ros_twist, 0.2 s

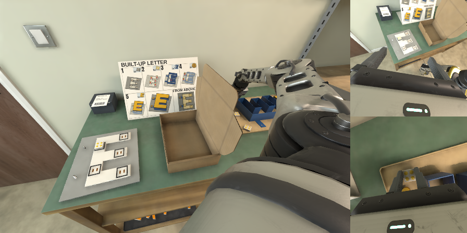R 360 -772 37, 33 -26 -91, -61 -79 1, 31. L 381 171 370, 32 -70 -64, -91 -42 0, 110. Base. Head -44 40. Camera 101 -59 477, 55 -53 -65, -70 -72 0

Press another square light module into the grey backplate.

right_twist: {linear: {x: -0.001, y: -0.001, z: 0.181}, angular: {x: 0.03, y: -0.03, z: 0.18}}
right_gripper: {position: 0.001}
left_twist: {linear: {x: 0.000, y: 0.000, z: 0.000}, angular: {x: 0.00, y: 0.00, z: 0.00}}
left_gripper: {position: 0.110}
cmd_vel: {linear: {x: 0.000, y: 0.000}, angular: {z: 0.00}}
head: {pan: 0.00, tilt: 0.00}
